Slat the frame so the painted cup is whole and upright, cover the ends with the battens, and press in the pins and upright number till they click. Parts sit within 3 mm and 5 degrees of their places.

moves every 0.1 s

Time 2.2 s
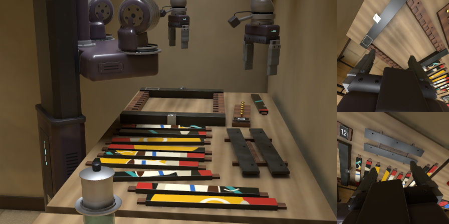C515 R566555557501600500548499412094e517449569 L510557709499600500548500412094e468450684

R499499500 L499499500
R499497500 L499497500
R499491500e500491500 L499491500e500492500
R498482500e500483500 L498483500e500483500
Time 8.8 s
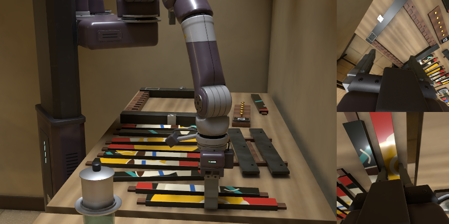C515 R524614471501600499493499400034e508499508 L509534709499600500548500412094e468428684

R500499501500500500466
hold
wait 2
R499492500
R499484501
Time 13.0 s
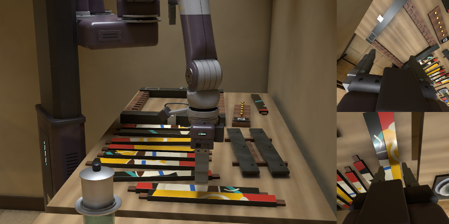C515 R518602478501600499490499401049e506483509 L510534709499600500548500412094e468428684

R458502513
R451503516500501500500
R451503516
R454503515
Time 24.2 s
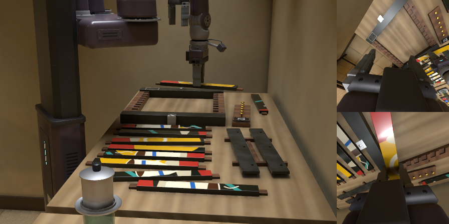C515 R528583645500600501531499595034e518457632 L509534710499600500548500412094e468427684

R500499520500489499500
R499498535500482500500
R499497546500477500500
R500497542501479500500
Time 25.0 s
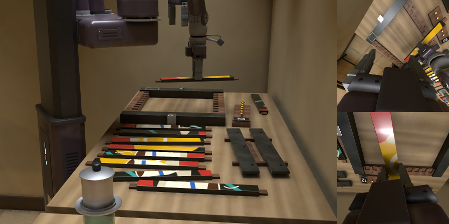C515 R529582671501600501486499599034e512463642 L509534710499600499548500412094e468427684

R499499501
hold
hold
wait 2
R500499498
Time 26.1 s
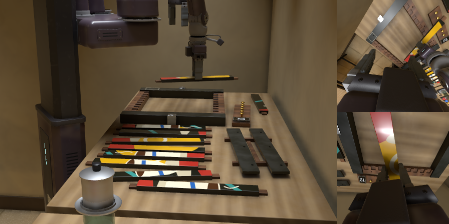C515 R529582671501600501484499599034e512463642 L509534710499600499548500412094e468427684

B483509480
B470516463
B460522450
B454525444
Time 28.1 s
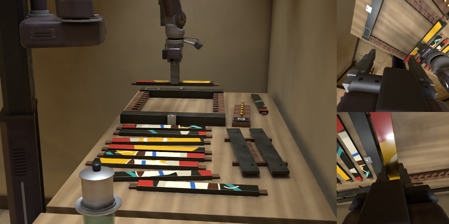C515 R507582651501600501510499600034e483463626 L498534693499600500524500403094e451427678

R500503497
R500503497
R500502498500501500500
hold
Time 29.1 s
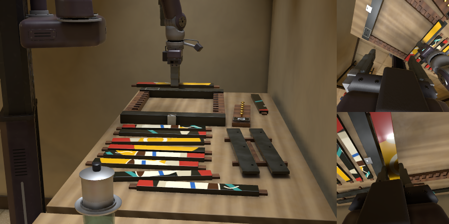C515 R507584650501600501511499599034e484464626 L498534693499600500524500403094e451427678

hold
R499509499500500499500
R500520499500500498500
R501529500
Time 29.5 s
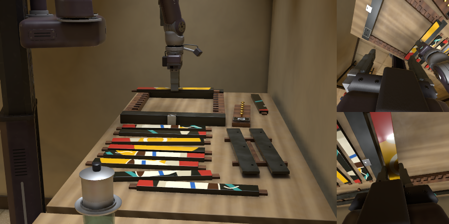C515 R507590650502600500511499599034e485468627 L497534693499600500524500403094e451427678

R502534500500500498500
R501532499500500497500
R499527499501500497500
R498519498
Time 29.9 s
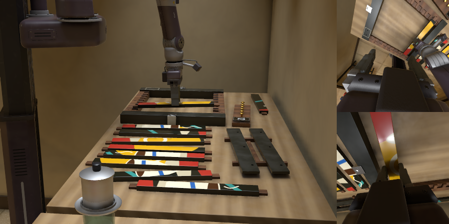C515 R508604650505600500511499599034e486481630 L498534693499600500524500403094e451427678

R499511498
R497505499
R495502500
R497504499500500502500
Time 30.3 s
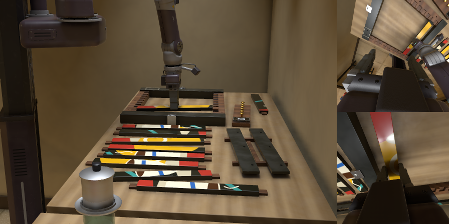C515 R507606650504600501510499599034e486484631 L498534693499600500524500403094e451427678

R499506499500500503510
R499504499500500502507
hold
hold
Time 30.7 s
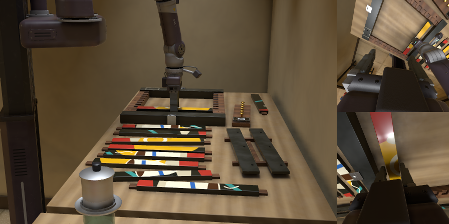C515 R507608650501600500511499599041e487486630 L498534693499600500524500403094e451427678

hold
hold
hold
hold
R499492499 L499503493
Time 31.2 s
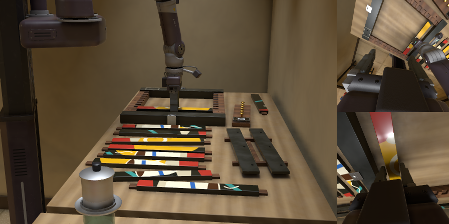C515 R507608650501600500511499599041e487486630 L498534693499600500524500403094e451427678

R499484497501501500500 L499509486500501500494
R497476487500508501500 L499517475500503500500
R495472473500518501503 L499524464500504500494
R493481456500530500500 L498531455500504499500
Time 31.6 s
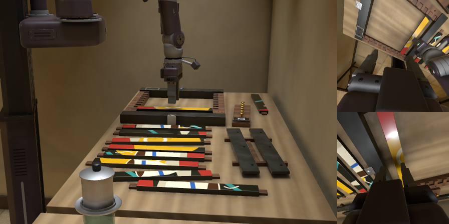C515 R505598643501600501529498596044e488476627 L497543681499600500520500402082e455430674

R491493443500541500500 L498536449500505499495
R490498438500546501500 L499538447500505500500
R490499437499546501500e523494471 L499538447499505500494e514513484
R490500436499546501500e525497465 L498538447499505499500e521528468
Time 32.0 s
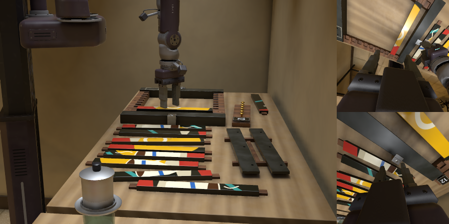C515 R502597616501600501583499556044e494470614 L497560659499600500512500401071e464439663

R488501437500545500503e523500458 L498539448500505499494e521530464
R488500438500545500500e520502452 L499538447499505499500e518532463
R489500438499545500500e519503447 L498537447499505499494e513533463
R489500438499546500500 L498538447499506499500e511535461
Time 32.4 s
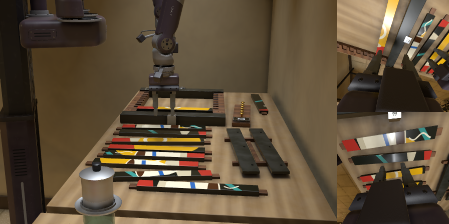C515 R497597588501600501600499491044e503470593 L496578636499600501505502400059e472453646

R489500438499546500504 L498538448499506499494
R490500439499546501500 L498537450499505499500
R490500439499546501500 L498536452499505500500
R489500439499546500500 L498533461498504500500
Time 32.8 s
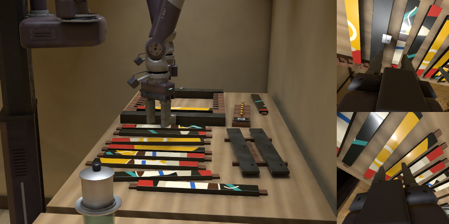C515 R493597561501600501571500429048e504471562 L496594615499600502497502400053e473470629

R489500440498546500500 L498528472498503499500
R490500441498544501500 L499520485
R491500444499542500503 L499513494499501499497
R492503452499537500500 L499506498
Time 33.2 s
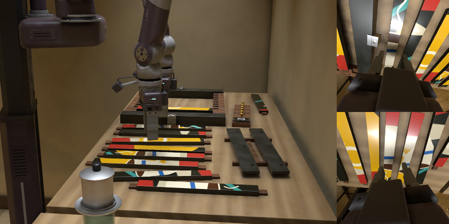C515 R488598536502600501513500401051e493471534 L495602609500600501494501400050e473480624

R494507463499528501500
R496510477499518501500
R498509489499509500500
R499505497
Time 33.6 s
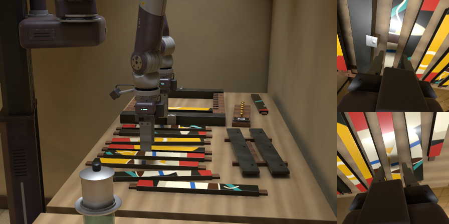C515 R487602527501600500490500400051e488474525 L495602609500600501494501400050e473480624

hold
hold
hold
hold
hold
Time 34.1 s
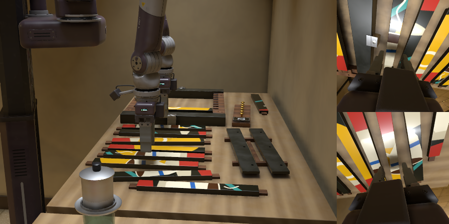C515 R487602527501600500490500400051e488475525 L495602609500600501494501400050e473480624

R499499502
hold
L498499501
hold
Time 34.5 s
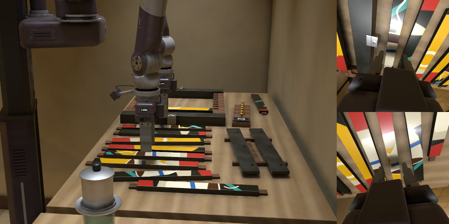C515 R487602527501600500490500400051e488475526 L495602609500600501494501400050e473480624

hold
hold
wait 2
L500507502500500500492
L500515503
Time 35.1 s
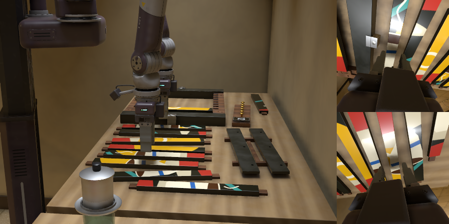C515 R487602527501600500490500400051e488475526 L495605609500600501494501400042e473481624

L500520503
L500521502
L499518502
L498514501
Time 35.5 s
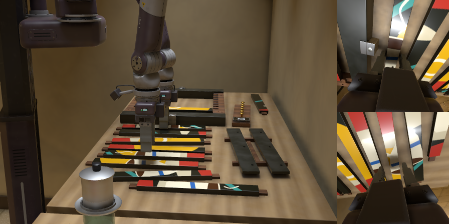C515 R487602527501600500490500400051e488475526 L495614610500600501494501400042e474490624

L498508501
L499503501
hold
hold
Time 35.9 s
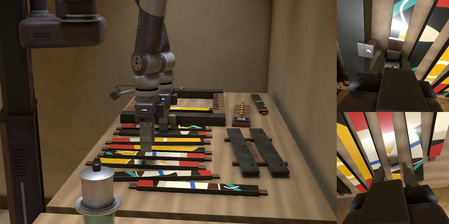C515 R487602527501600500490500400051e488475526 L495615610500600501494501400042e474493624

L499499500500500500460
L499499500500500500460
L499499500500500500467
L499499501
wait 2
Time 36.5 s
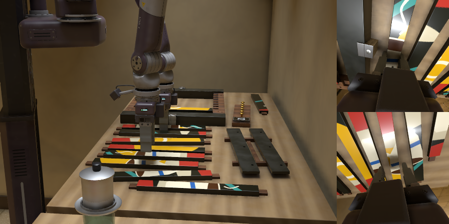C515 R487602527501600500490500400051e488475526 L495615610500600501494501400033e474493624

R499493501 L499492501
R499486501 L499483501
R499476501 L499469503
R498468501 L500457508
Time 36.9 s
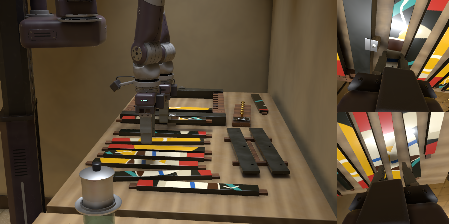C515 R487594527501600499490500400051e487469527 L496605611500600500494500400033e474485624

R498466501 L503453522
R499469501 L505455538
R499477501 L508468552500501501500
R499486501 L509482561
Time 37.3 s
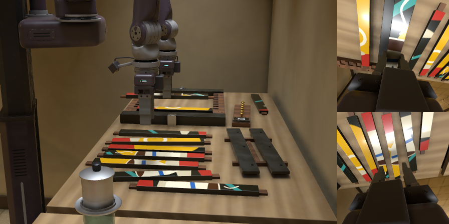C515 R487583527501600499490500400051e483456530 L499590628499600499493499400033e475468636

R499494501 L510491564501501500500
L510494565
R499499500 L509495566501501500500
L509495566501501500500
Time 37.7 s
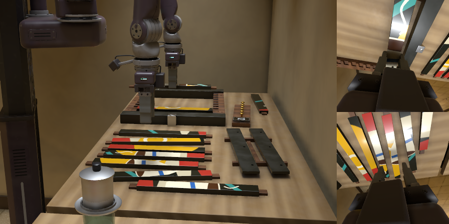C515 R487582527501600500490500400051e483455530 L504587656499600499492499400033e480464656

L509495565501501500500
L509495562501501500500
L507495554501501500500
L505496542
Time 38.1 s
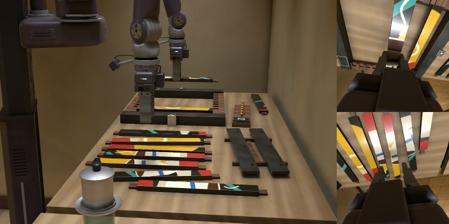C515 R487582527501600500490500400051e483455530 L508585680499600499490499400033e480464675

L504497529
L502498518501501500500
L500499509
L500499503
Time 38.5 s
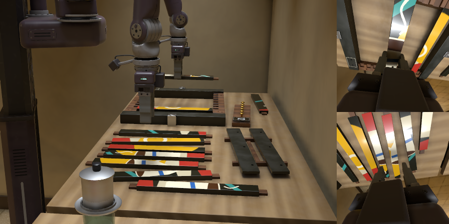C515 R487582527501600500490500400051e483455530 L509585686499600500489500401033e480464680

hold
L499499501
hold
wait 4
L498509500
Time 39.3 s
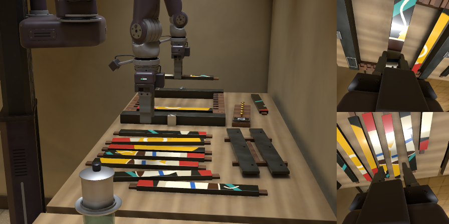C515 R487582527501600500490500400051e483455530 L509585686499600500489500401033e480464680

L498521500
L497531501500500501500
L498535501500500502500
L498534501
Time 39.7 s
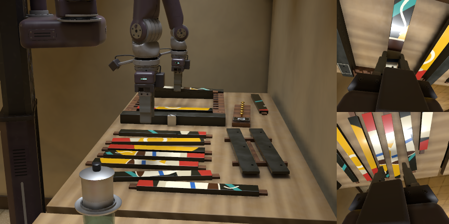C515 R487582527501600500490500400051e483455530 L508600686496600500489499401033e484476681

L498528501500500501500
L498519501
L499512500
L501506500
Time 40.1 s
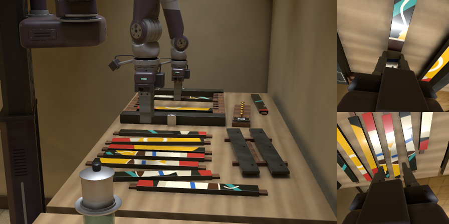C515 R487582527501600500490500400051e483455530 L508608686497600500490500401034e485485681

L503502500
L502504500500500499500
L501506500500499496510
L501503501500500497507
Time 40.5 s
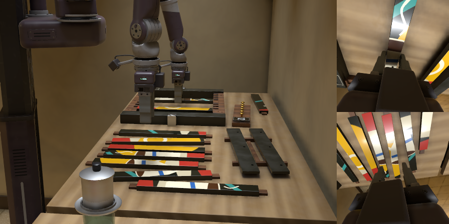C515 R487582527501600500490500400051e483455530 L509610686500600500490500401044e485487681

L500500501500500499500
hold
hold
hold
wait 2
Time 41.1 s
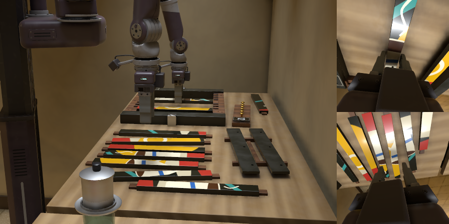C515 R487582527501600500490500400051e483455530 L509610686500600500490500401040e485487681

R499505501 L499493501
R499511501 L499486499
R498521500 L498476491
R498530500 L496470481500500500503
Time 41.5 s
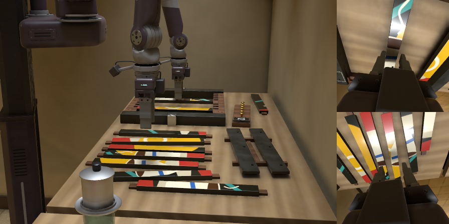C515 R487588527501600500490500400051e484461529 L509604685500600500490500401040e485481680

R498531500 L493478463
R498528501 L491490447
R499520501 L490497440
R499511501 L490499439
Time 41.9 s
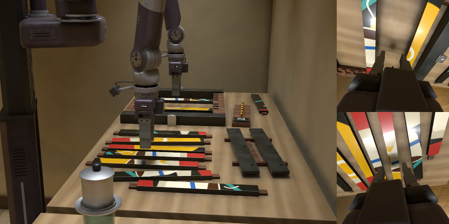C515 R487600527501600500490500400051e488473526 L506598664500600501490501401043e484474664

R498504501 L489499439
L489500438499500500503
L489500439
L489500439499500500503
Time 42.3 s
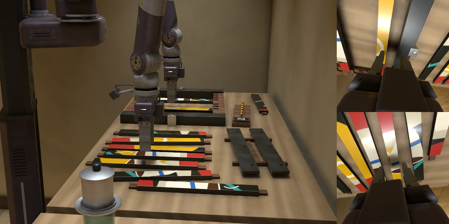C515 R486602527501600500490500400051e488475526 L502598638500600501490501401046e480474644

L489500437
L489500438
L489500441
L490501444
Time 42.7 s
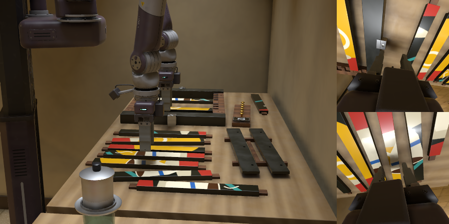C515 R486602527501600500490500400051e488475526 L497598611500600502490502401048e473477626

R499499501 L491504453
L493507464499501500503
L496508478
L497508490
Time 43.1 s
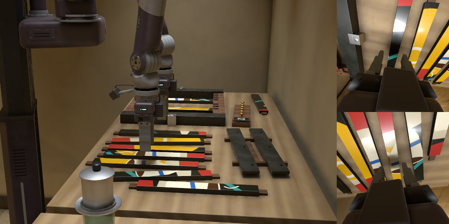C515 R486602527501600500490500400051e488475526 L495601595500600502489502401051e469482617

L498505497
hold
hold
hold
hold
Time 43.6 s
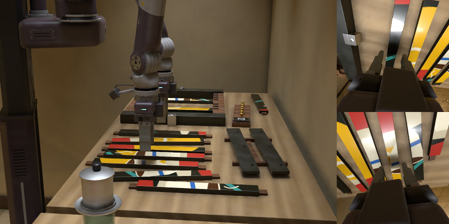C515 R486602527501600500490500400051e488475526 L495602594500600501489501401051e468484616

hold
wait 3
L499508501499500500491
L499516501
L499521501
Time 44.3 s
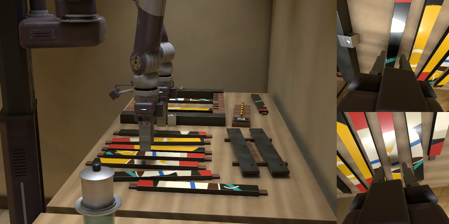C515 R486602527501600500490500400051e488475526 L495607594500600500489500401042e469487616

L499521501
L499518501
L499514501
L499508501
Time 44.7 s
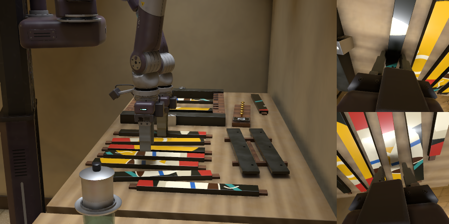C515 R486602527501600500490500400051e488475526 L495615595500600500489500401042e469496616

L499503500
hold
hold
L499499501500499500460
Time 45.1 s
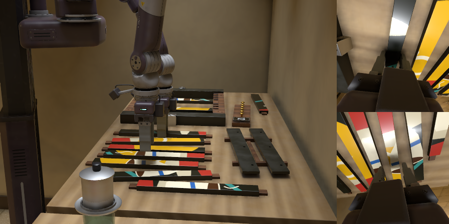C515 R486602527501600500490500400051e488475526 L495616594500600500489500401042e469497616

L499499501500499500460
L499499501500500500463
hold
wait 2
R499494501 L499493501
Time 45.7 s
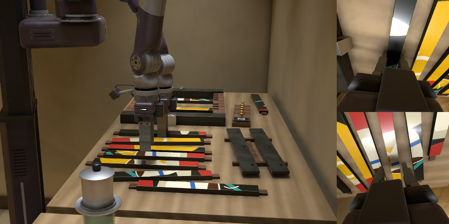C515 R486602527501600500490500400051e488475526 L495616595500600500490500401033e469497616

R499487501 L499484501
R499476501 L499471502500499500500
R499467501 L499460507500495500500
R498466501 L501454519500486500500
